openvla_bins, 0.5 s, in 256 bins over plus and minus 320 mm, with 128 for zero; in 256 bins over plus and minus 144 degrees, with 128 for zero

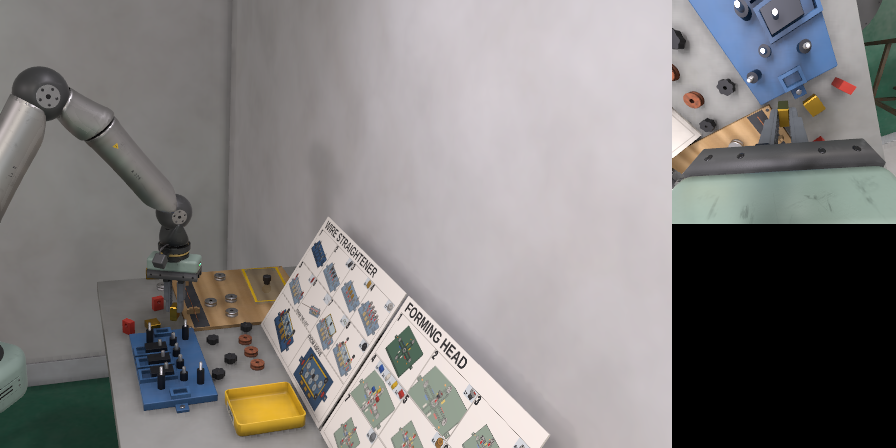R -361 183 1651, -7 94 34, -100 -8 3, 14. Base. Camera 807, 7 -94 -33

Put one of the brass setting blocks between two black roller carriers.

116 128 87 129 115 124 1 128 128 128
